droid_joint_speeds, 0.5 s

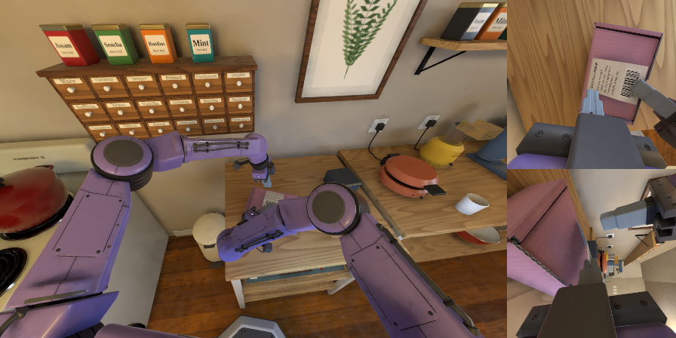R joints 100 -21 44 88 -72 -139 106, 506 -5 112, 82 -55 -15, 16 -3 99, 0. L joints 110 15 58 74 -39 -65 -33, 596 16 144, 10 -25 -96, -98 12 -14, 0. Torso joints 784. Base. Camera 132 11 665, 72 10 -69, 13 -99 0

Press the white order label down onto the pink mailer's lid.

[-0.12, 0.01, 0.01, -0.05, -0.01, -0.10, 0.07, 1.00, -0.19, -0.22, -0.04, -0.17, -0.10, 0.16, 0.01, 1.00, 0.001, 0.000, 0.000, 0.000]
